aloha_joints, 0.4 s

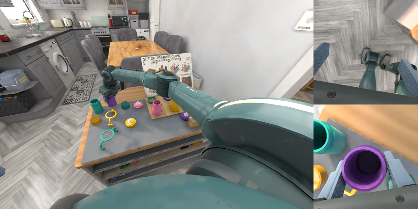R joints 80 18 -80 48 73 -64 12, 703 -147 103, 40 13 -90, 32 -95 0, 57. L joints 108 61 -102 111 -80 91 -125, 419 279 199, -1 1 -100, 11 -99 -1, 110. Torso joints 296. Base. Head -38 41. Camera 96 -52 512, 59 -47 -66, -62 -78 0
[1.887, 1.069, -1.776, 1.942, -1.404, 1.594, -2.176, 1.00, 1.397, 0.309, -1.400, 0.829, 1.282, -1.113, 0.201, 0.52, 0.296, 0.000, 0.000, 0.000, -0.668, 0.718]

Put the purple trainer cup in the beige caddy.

[1.886, 1.070, -1.777, 1.943, -1.405, 1.592, -2.175, 1.00, 1.425, 0.609, -1.391, 1.157, 1.303, -1.185, 0.285, 0.41, 0.297, 0.000, 0.000, 0.000, -0.666, 0.718]
